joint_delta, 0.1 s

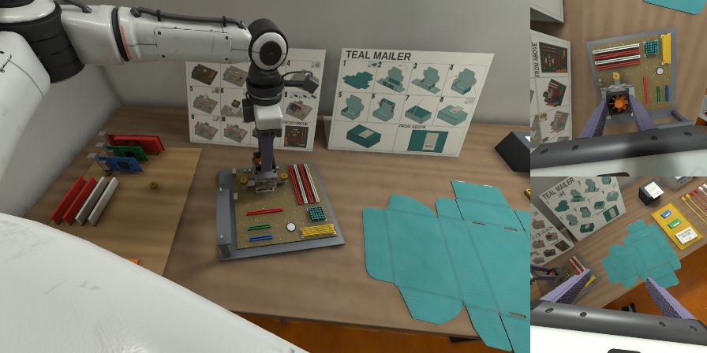R joints 120 56 -69 125 -72 107 -85, 369 -219 389, 42 3 -91, -34 -92 -19, 128. L joints 100 37 -104 91 97 -82 -6, 503 189 127, 0 0 -100, -85 -52 0, 49. Torso joints 385. Base. Camera 140 31 529, 59 26 -77, 40 -92 0

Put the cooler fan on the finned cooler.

L492500498502493507502490 B500500500
